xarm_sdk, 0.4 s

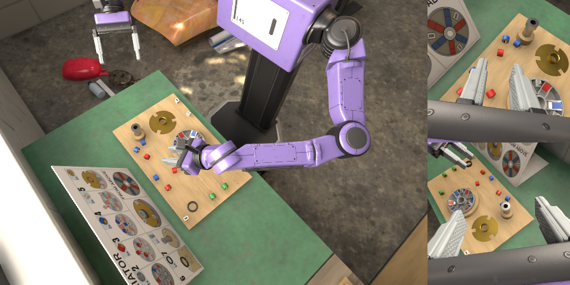R 510 -210 1068, 48 64 -60, 80 -60 0, 94. L 595 72 930, 28 -74 -61, -93 -36 1, 32. Base. Camera 791 377 1714, -36 -27 -89, -67 74 5
right.set_servo_cartesian([510.2, -210.1, 1068.2, 179.6, -53.5, 53.5])
right.set_gripper_position(850)
left.set_servo_cartesian([594.9, 72.4, 929.6, 179.3, -52.2, -68.7])
left.set_gripper_position(293)
base.move(0.0, 0.0, 0.0)

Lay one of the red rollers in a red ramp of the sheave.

right.set_servo_cartesian([510.0, -210.0, 1068.2, 179.6, -53.5, 53.5])
left.set_servo_cartesian([616.2, -9.8, 867.7, 180.2, -51.9, -72.1])
base.move(0.1, 0.0, 0.0)
